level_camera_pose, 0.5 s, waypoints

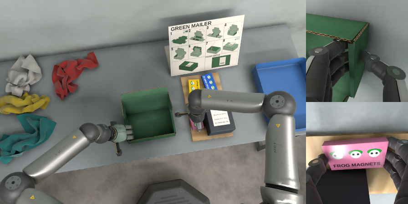R 215 1272 342, 13 99 3, -19 0 98, 94, tips 0 -58 146, 23 54 147, 0 54 147, -23 54 147. L -117 1246 259, 35 92 19, -92 37 -11, 4, tips 0 12 144, 23 -9 147, 0 -10 146, -23 -10 146. Base. Camera 1302, 0 95 32, 100 0 0
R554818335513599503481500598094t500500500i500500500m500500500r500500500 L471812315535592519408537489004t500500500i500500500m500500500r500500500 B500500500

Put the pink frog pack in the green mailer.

R554810335513599503480500598079t500525499i500483500m500483500r500484500 L471812315535592519408537489000t500475487i500516492m500513493r500519490
